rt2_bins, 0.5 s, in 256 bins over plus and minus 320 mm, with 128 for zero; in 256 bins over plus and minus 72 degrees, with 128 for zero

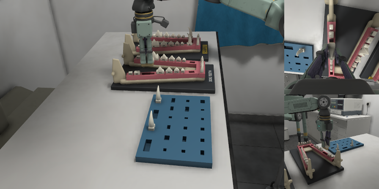R 751 23 124, 0 1 -100, 9 -100 -1, 19. Camera 599 960 538, 16 -84 -52, -99 -15 -7

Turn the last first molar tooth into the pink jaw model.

0 128 128 118 128 128 128 226
